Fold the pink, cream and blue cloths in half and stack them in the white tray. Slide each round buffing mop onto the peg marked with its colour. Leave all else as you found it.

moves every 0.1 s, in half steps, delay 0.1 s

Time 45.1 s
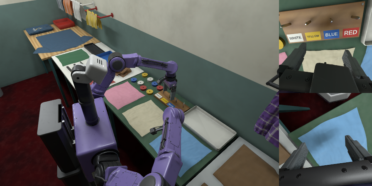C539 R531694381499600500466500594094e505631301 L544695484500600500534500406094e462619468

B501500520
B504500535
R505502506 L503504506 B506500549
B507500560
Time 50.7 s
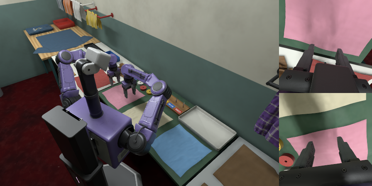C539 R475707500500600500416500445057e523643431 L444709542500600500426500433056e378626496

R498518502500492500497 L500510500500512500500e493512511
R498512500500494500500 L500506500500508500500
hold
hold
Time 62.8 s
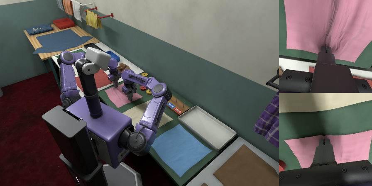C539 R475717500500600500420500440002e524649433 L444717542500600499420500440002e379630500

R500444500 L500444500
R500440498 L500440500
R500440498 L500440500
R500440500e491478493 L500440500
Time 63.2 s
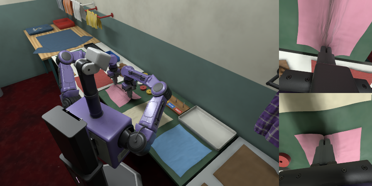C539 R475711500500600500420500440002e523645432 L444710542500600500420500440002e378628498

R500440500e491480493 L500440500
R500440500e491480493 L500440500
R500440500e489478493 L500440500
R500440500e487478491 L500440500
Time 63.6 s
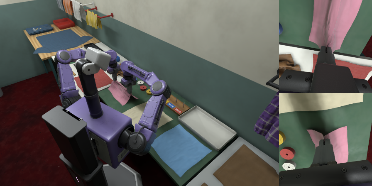C539 R475700500500600500420500440002e522642431 L444700542500600500420500440002e377625495

R500440500e485478494 L500440500
R500440498e487480493 L500442500
R502444500e485480494 L500444500
R500452498e487482495 L500450500
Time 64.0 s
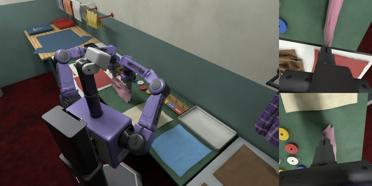C539 R475691500500600500420500440002e520638429 L444691542500600499420500440002e377623493

R500460500 L500460500
R500468500 L500468500
R500476500 L500478500
R502484500 L500484500
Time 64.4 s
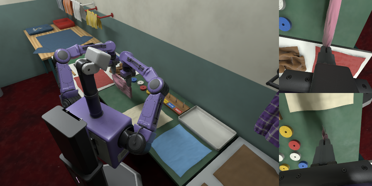C539 R475684500500600500420500440002e519636429 L444684542500600499420500440002e378621491

hold
hold
hold
hold
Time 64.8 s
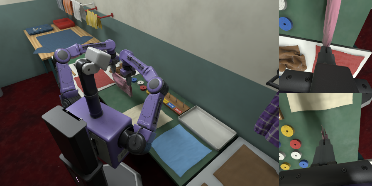C539 R475682500500600500420500440002e518635428 L444682542500600499420500440002e378621490

hold
hold
hold
hold
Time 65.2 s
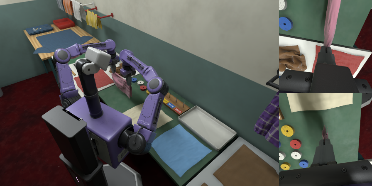C539 R475682500500600500420500440002e518635428 L444682542500600499420500440002e378621490

hold
hold
hold
hold
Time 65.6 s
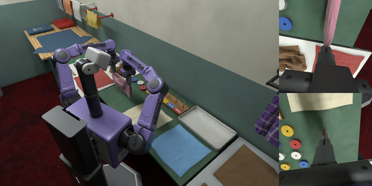C539 R475682500500600500420500440002e518635428 L444682542500600499420500440002e378621490

hold
hold
hold
hold
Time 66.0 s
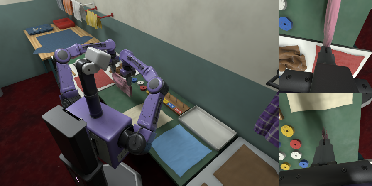C539 R475682500500600500420500440002e518635428 L444682542500600499420500440002e378621490

hold
hold
hold
B500500498
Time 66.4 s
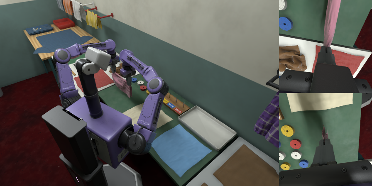C539 R475682500500600500420500440002e518635428 L444682542500600499420500440002e378621490

B500500489
B500500475
B500500459
L506498497 B500500446
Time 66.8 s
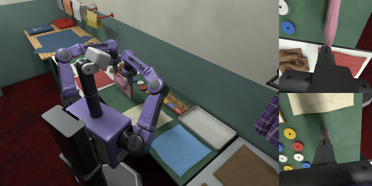C539 R479682499500600500417500444002e519635426 L449682542500600499418500443002e381621492

R504500498 B500500435
L504498498502502500500 B500500427
B500500421
R502498498 L502500500 B500500419
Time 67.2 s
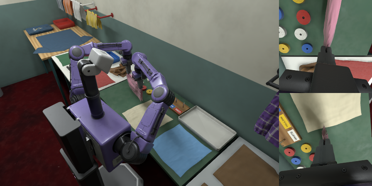C539 R498682488500600500408500460002e523635411 L477682536500600500409500459002e398621499

B500500419
B500500423
B500500429
B500500438
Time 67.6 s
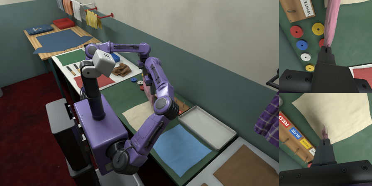C539 R517682471500600500402500481002e524635390 L507682523500600500402500481002e422621504

R498500500 B500500450
B500500463
L496500502 B500500477
R498500502
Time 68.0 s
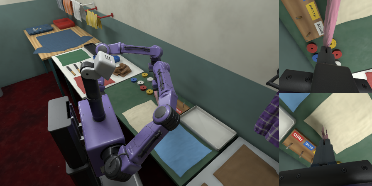C539 R526682459500600500400500494002e522635376 L523682512500600500400500494002e438621505

R496500502 L494500503
hold
hold
hold
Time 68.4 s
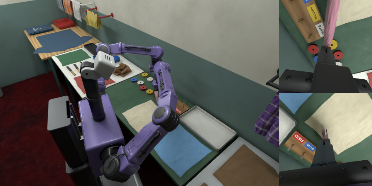C539 R526682459500600500400500495002e522635375 L523682511500600500400500495002e440621505

hold
hold
hold
hold
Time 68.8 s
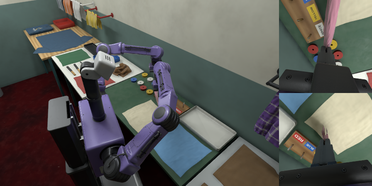C539 R526682459500600500400500495002e522635375 L523682511500600500400500495002e440621505

hold
hold
hold
R502500498500498500500 L502498498500498500500
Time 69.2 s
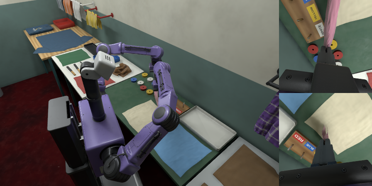C539 R526682459500600500400500495002e522635375 L523682511500600500400500495002e440621505

R505498493 L503498494
R513498486500496500500 L506496485500496500500
R520496478500494500500 L510496479500494500500
R529494469500492500500 L513494468500492500500
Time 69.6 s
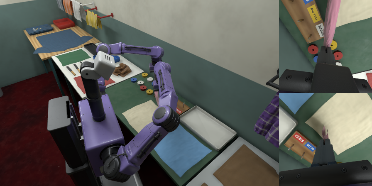C539 R527682458500600500400500494002e522635375 L524682510500600500400500494002e440620504

R536494462500490500500 L518494462500490500500
R547492452500488500500 L523492451500488500500
R554490446498486500500e527508453 L528490442500486500500
R565488438498482500500e530514446 L535488434500482500500
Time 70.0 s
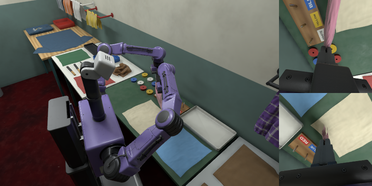C539 R532681452500600501401500488002e525635370 L526681504500600500401500488002e442619501

R573486431498480500500 L540486425500480500500
R582488426500478496500 L545486418502478496500
R590486421501478490500 L549486414503478490500
R594486423502478486500 L552486412504478485500
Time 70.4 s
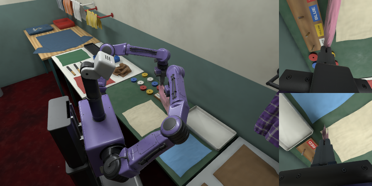C539 R544679442500600500402501478002e529637361 L532679493501600500402501478002e448616495

R596486423504476481500e524522427 L555486413504476483500
R600486426506476481500e524528431 L557486413506476481500
R603488430506476481500e525534435 L561488417506476481500
R607488433506476481500 L565488418506476481500
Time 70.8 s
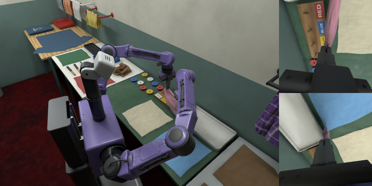C539 R558677431509600503406510466002e533639351 L541677480509600504406510466002e452613486

R608490439506476481500 L568490422506476481500
R610492443508476483500 L572490425508476481500
R613492449508478483500 L575492431508478483500
R618494456510478483500 L579494435510478483500
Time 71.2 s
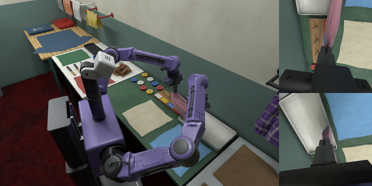C539 R573676423516598508412518456002e536644342 L550676470516598508412518456002e458612475

R620496462510478483500e517542486 L582498440510478483500
R621500470510480483500e516540498 L587500452510480483500
R618504478510482483500e515540508 L590504462510482483500
R611508485510488483500e514534517 L592508475508488485500
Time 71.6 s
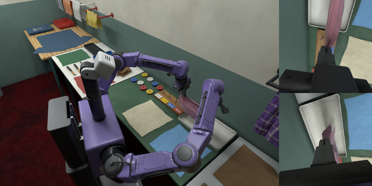C539 R590675416523596515419527448002e538650339 L562675460523596516419528448002e466615464

R602512494508494485500 L591512488508494485500
R591516500508498485500 L589516500509498487500
R583518507509500487500 L583518507509500487500
R574522514509500487500 L574522514509500487500
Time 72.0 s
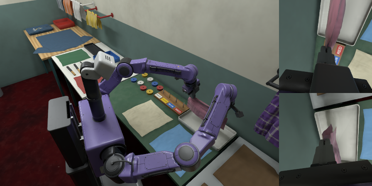C539 R607677415529593521424536445002e540654343 L576676457529593521425536445002e477623458

R566524517509500487500 L567526519509500489500
R557528520507500489500 L557528522509500489500
R547530521507500489500 L549530523507500491500e535544506
R538532520 L541532522507500491500e528538513
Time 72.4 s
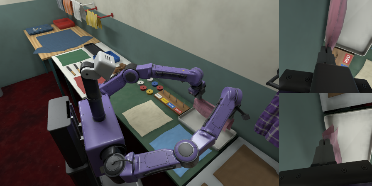C539 R618681417535590526427543447002e541657348 L587681459535590525427543447002e484631456

R530532519503500494500 L532534518e524532513
R524532515 L524532515
R517528512 L515530512
R511526507 L511526509
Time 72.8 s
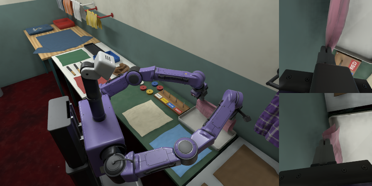C539 R623686419537589527429546447002e541659352 L593686462538589527428546448002e488636458

R507522505 L507522505
R504516502 L504516504
R502510502502500500500
hold
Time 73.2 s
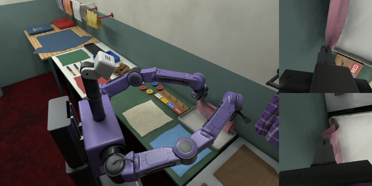C539 R625689420538589527429546447002e541661353 L594689463538588528428547448002e490638458

hold
hold
hold
hold
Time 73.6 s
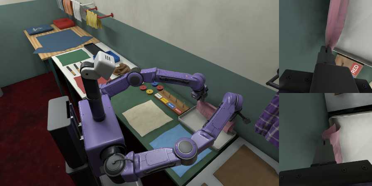C539 R625690420538588528429547448002e541661353 L594689463538588528428547448002e490638458

hold
L500500500
hold
L498502500
R498502498 L496502498
R493504495 L494504497
R489506491e505510477 L489504493
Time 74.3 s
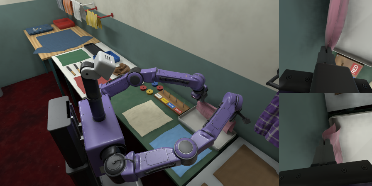C539 R624690420538588528429547448002e541661353 L594690463538588528428547448002e490638458

R485510488 L483508490
R478514484 L478512484
R474518481 L472518481
R467522478 L467522478e480470502
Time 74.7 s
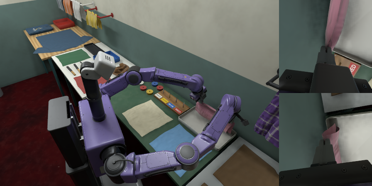C539 R622691419538588528429547448002e542663348 L591691461538588528429547448002e488636458

R465526474 L465528476e481472506
R463530474 L465530474
R465532474 L465532476
R465534476 L465534474
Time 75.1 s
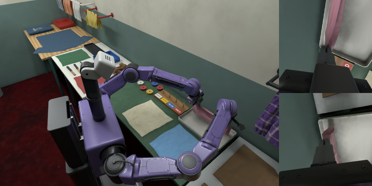C539 R617695415538588528429547448002e542664339 L586695457538588528429547448002e485631458

R467536476 L465536476e486484500
R469538477 L467538478e489488505
R469540477 L469538479e490490503
R471540479 L471540479e492492497
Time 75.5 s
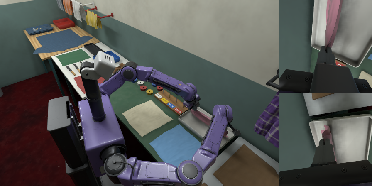C539 R613700412538588528429547448002e541666331 L582700454538588528429547448002e482629458

R471540479 L472540481e493492495
R474542481 L471542479e498496500
R474544481 L474542483e500498504
R476544485e493522471 L476544483e500502500
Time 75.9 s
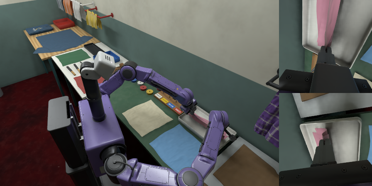C539 R608706408538588528429547448002e540669325 L578706451538588528429547448002e481627457

R480540484e493522473 L480542486e502502498
R482538486 L483538488e502504498
R485532490 L485532490e504504502
R487526493 L487526491e505506506
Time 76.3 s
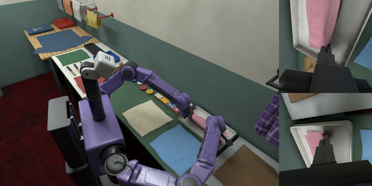C539 R605713406538588528429547448002e539672320 L574712448538588528429547448002e482628457

R491520495 L489520493e505504507
R493514495 L493514495
R498510496 L496510498
R498506498
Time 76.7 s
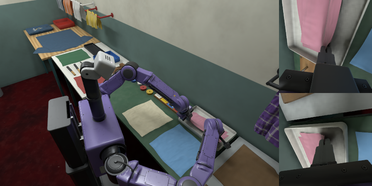C539 R603716405538588528429547448002e539673318 L572716447538588528429547448002e482628458

hold
L500500500
hold
hold
R500498500500500500510 L500498500500500500510
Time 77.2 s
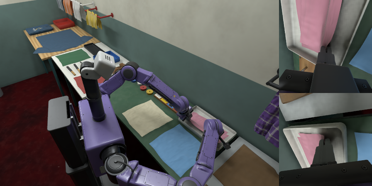C539 R603717405538588528429547448002e539674318 L572717447538588528429547448003e483628458

R500496498500500500518 L498496500500500500518
R498494498 L498494498
R496490496 L496490496
R494486497 L494488497
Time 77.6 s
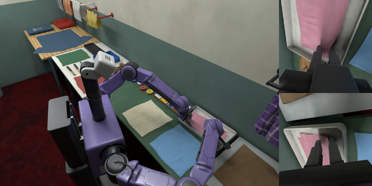C539 R603717405538588528429547448020e538673318 L572716447538588528429547448021e482628458

R493484495 L493484495
R494484497 L494486497
R494486497 L493486495
R491484495 L491484495
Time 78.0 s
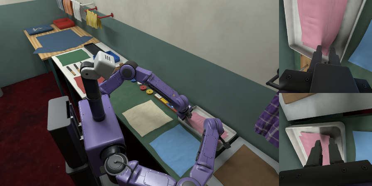C539 R602715404538588528429547448020e538673317 L571714446538588528429547448021e481627458

R489480493 L489478493
R483470490 L483470490
R477462489 L477464489
R468456486 L466456486
